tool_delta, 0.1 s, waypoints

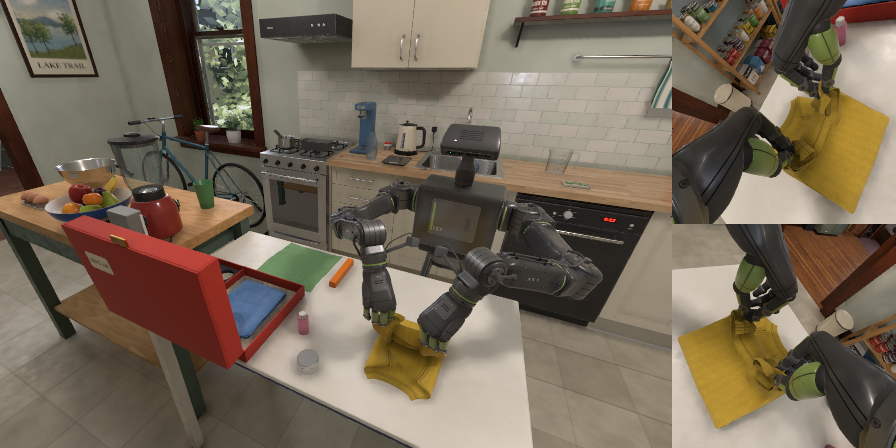R 131 558 577, 11 98 18, 8 17 -98, 0, tips 17 40 124, 21 54 127, 3 52 126, -12 47 122, -28 49 109. L 231 562 517, 11 98 19, 88 -18 44, 0, tips 14 -40 123, 21 -49 125, 6 -51 126, -13 -47 121, -28 -49 109. Base. Camera 1469, 0 45 89, 100 -1 0

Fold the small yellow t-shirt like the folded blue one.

R494510514500500500500t505542474i497470485m502485492r500500500l500501500 L494490514500500500500t507459474i497525486m499514492r500499500l500499501 B500500500
